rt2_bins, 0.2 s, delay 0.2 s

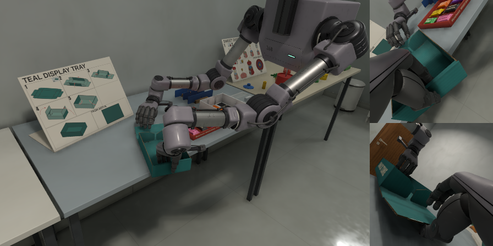R 568 -184 793, 37 59 -72, 38 61 69, 38, tips 15 20 125, 23 73 125, 5 74 125, -13 73 122, -34 74 109. L 578 103 792, -2 -5 -100, 22 97 -5, 0, tips 15 -35 125, 21 -51 125, 5 -50 122, -11 -48 120, -29 -50 109. Base. Camera 882 762 1378, -40 -77 -49, -90 43 6

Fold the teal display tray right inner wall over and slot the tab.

0 128 128 128 128 128 128 154 128 128 128 128 128 128 128 128 128 128 128 128 128 128 128 128 128 128 128 128 128 255 128 128 128 128 128 128 128 128 128 128 128 128 128 128 128 128 128 128
